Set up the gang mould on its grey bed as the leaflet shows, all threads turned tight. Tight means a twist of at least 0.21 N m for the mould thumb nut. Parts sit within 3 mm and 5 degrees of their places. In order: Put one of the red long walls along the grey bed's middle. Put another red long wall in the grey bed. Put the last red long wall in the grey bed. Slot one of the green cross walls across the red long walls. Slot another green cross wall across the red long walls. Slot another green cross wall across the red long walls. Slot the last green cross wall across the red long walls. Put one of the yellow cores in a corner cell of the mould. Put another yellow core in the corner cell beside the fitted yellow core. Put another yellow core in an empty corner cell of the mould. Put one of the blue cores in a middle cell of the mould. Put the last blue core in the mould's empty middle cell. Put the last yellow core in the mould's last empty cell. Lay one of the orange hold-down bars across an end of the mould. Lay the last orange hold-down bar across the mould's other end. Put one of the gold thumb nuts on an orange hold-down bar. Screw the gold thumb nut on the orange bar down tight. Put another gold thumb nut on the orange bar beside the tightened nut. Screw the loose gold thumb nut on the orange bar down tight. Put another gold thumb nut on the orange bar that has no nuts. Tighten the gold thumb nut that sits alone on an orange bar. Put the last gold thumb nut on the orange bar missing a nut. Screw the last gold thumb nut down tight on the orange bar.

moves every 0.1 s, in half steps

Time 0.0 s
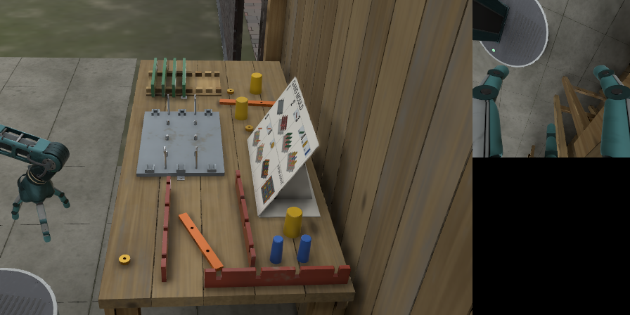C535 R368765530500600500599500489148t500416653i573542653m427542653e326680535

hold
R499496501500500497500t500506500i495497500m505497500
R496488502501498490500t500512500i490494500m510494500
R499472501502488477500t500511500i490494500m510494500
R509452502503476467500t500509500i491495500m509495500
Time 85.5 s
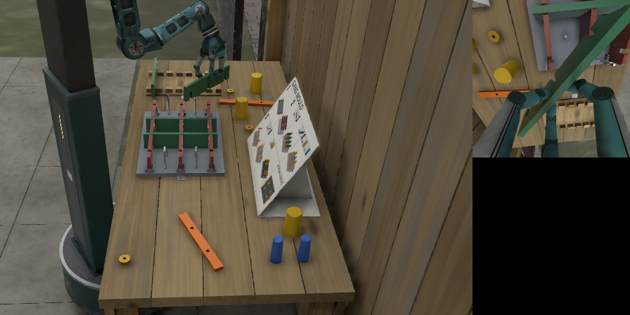C535 R486721682494600504416493554028t500490652i529517652m480512652e417683662

R517494375497534500500
R508496375499534499500
R497496373499534499500
R488496373499534499500
R478500375499536499500
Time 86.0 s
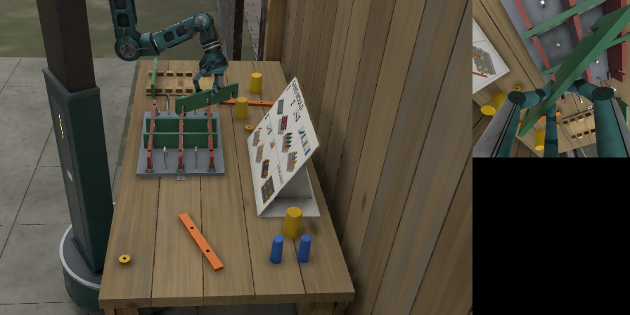C535 R487720648495600506438492578028t500490652i529517652m480512652e416683659

R470502375497536500500
R462504379497534500500
R453506382497534500500
R446510384497534500500
R444516389497532500500
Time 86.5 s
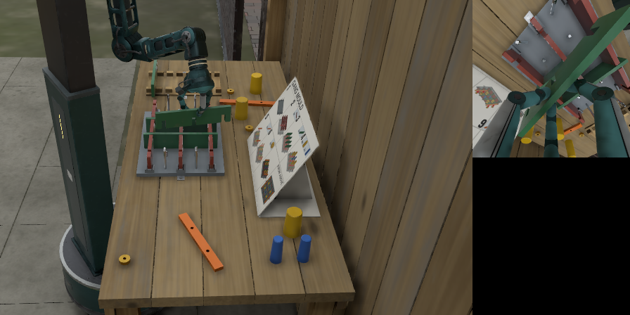C535 R475721615498600507466493594028t500490652i529517652m480512652e415683657

R450524400499528499500
R462530417499524499500
R482534446497514500500
R497534473497506500500
R502520491
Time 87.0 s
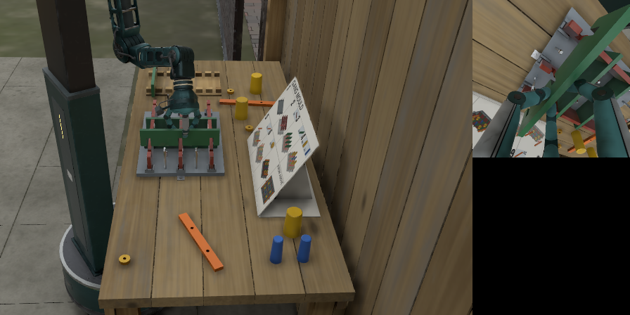C535 R467729597500600507483493598028t500490652i529517652m480512652e417683655

R501506499
hold
hold
hold
hold
hold
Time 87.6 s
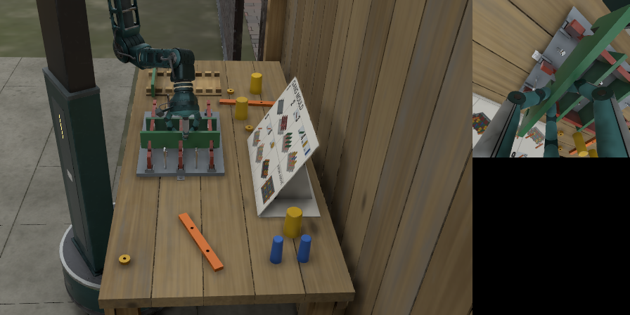C535 R467730596500600506483494598028t500490652i529517652m480512652e417683655

R500500500499500501500
R500504500
R500510500
R500518500
R499524501
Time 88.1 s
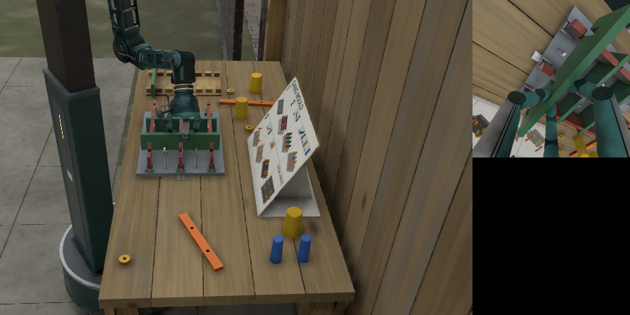C535 R467732596499600506483494598028t500490652i529517652m480512652e417683655

R499528501
R500528500
R500526500
R500524500
R499524501
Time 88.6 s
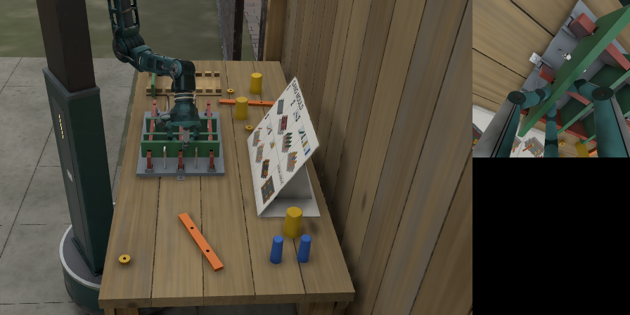C535 R467740596499600506483494598028t500490652i529517652m480512652e416683655

R499526499
R499528499
R500524500
R500520500t500504499i499500501m502499500
R500514500t500507499i499499501m503498500
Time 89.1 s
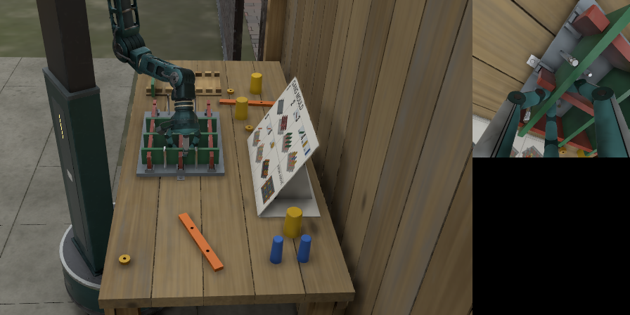C535 R467747596499600506483494598028t500490652i529517652m480512653e416683655

R500508500t500510498i498499502m504498500
Rt500514496i496498501m506497499
Rt500517493i495497500m507496498
R500504500t500518490i494496498m509495497
hold
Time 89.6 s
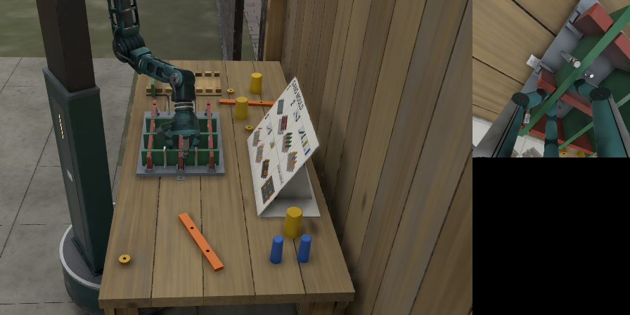C535 R467747596499600505483495598028t500491654i530517654m479512654e417683655

Rt500491499i506504500m498501500
Rt500492499i511506501m496502500
Rt500492498i513508501m494503500
Rt500489500i509505501m494503500
Rt500492501i499500500m498501500
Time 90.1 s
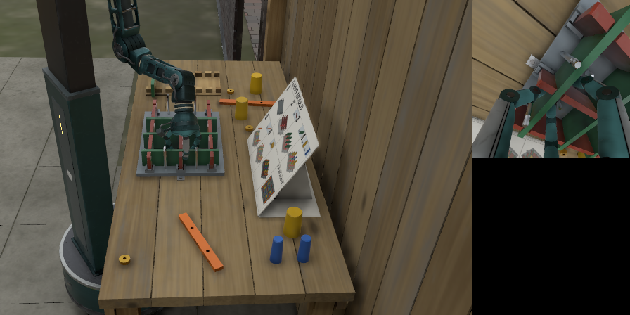C535 R467748596499600506483494598049t500479653i542524655m474515654e417683655

Rt500496501i496498498m501499499
Ri495497498
Rt500502499m502499499
hold
R500502500
hold
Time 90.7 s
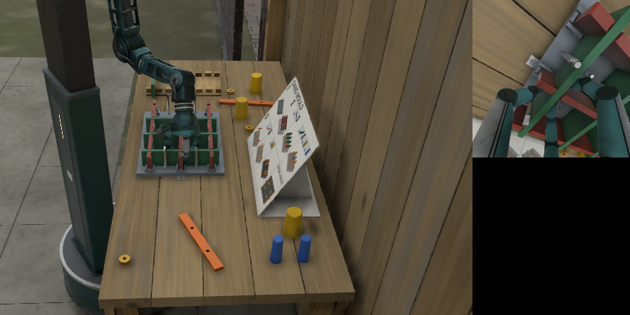C535 R467748596499600506483494598045t500479652i536521653m476514653e417683655

R500500500
hold
R500496500
R500480500
R499462501
R495446514
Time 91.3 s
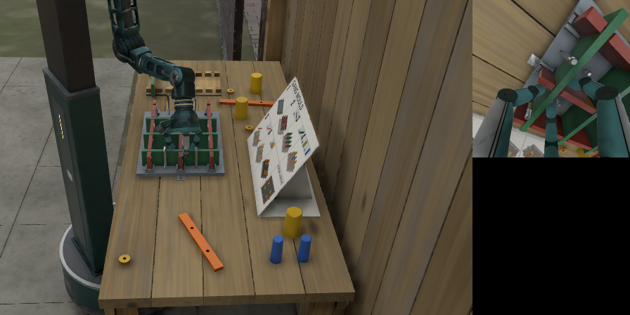C535 R467744596499600506483494598045t500479652i536521653m476514653e416683655

R494440533503500497500
R508460569511506488500
R523486602517512478500
R541496616524516473500
R552494615527518473500
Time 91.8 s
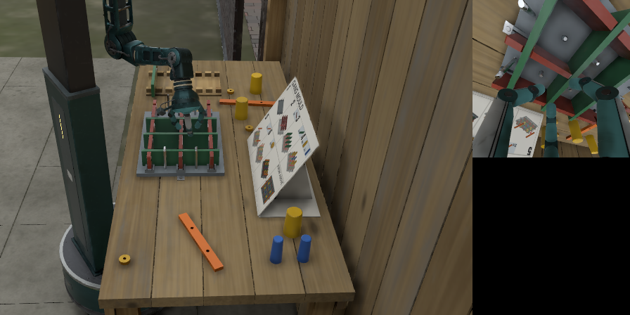C535 R472735617514598516489486598045t500479652i536521653m476514653e408683662

R556492613531520474500
R556490613536522476500
R551486614539524478500
R548482617539524481500
R542480620542526487500
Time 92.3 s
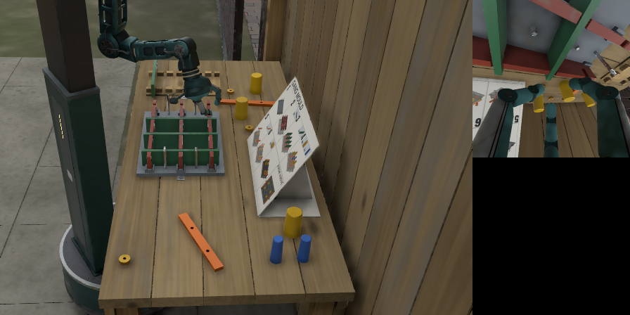C535 R487731649539584539503457590045t500479652i536521653m476514653e402682663

R536480621545528492500
R529480623547532496500
R520482624547534502500
R507484626547534510500
R498488628546536520500
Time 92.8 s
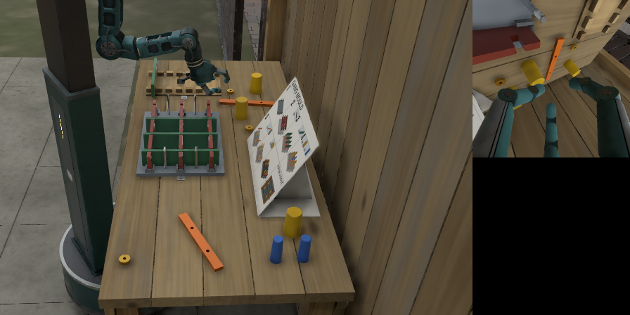C535 R493725683554564555527425561045t500479652i536521653m476514653e401682659

R483496625544536529500
R469504620538536535500
R454512613529536543500
R441516606522534547500
R425522597512532552500
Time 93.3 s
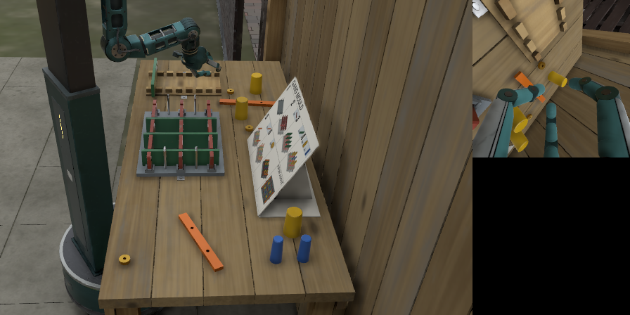C535 R483727714552565555567429522045t500479652i536521653m476514653e406683657

R414528589505530554500
R402530578495528553500
R396528567487526553500
R388524558480522552500
R386522551474520547500
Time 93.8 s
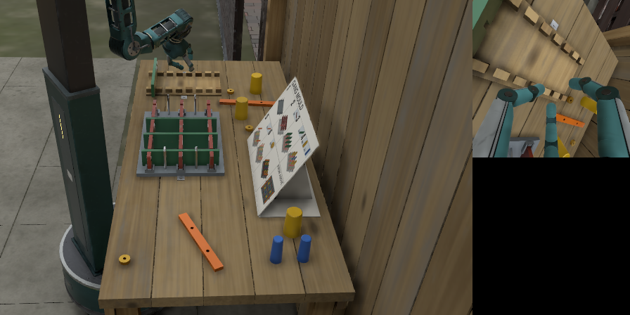C535 R455734733528588538595469503045t500479652i536521653m476514653e413683662

R382518547467518543500
R382512544462514539500
R396502549463510531500
R418498555467508524500
R451506545479506514500
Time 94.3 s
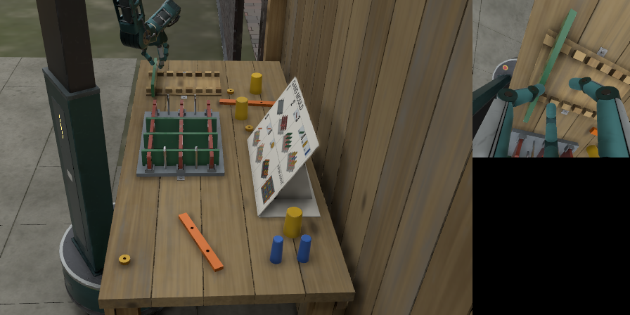C535 R426737745502600504600498496045t500479652i536521653m476514653e419680680

R482514529490502505500
R496512513497500503500
hold
hold
hold
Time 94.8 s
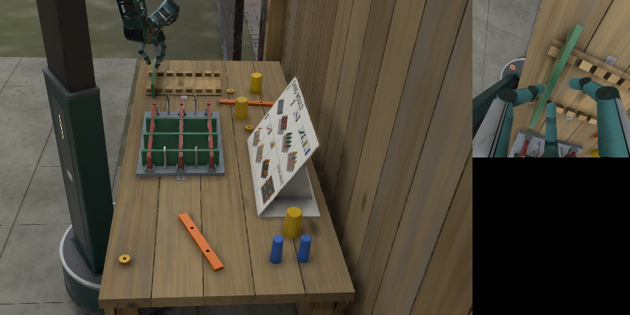C535 R423739749500600500600500495045t500479652i536521653m476514653e420678685

R500500500
hold
hold
Ri491495499m491505499
Ri490494500m491505500
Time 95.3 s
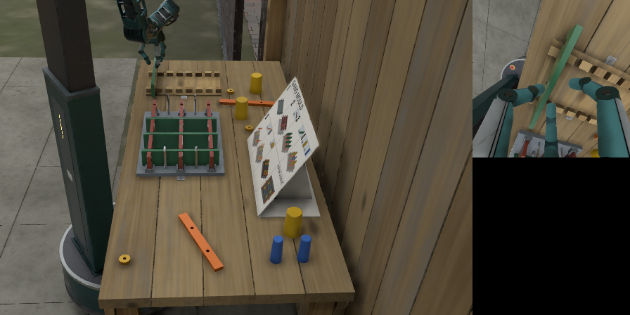C535 R423739749499600500600501495044t500479652i535520653m475515653e420678685

Ri490494500m491505500
Ri493496500m493504500
Rm495503500
hold
hold
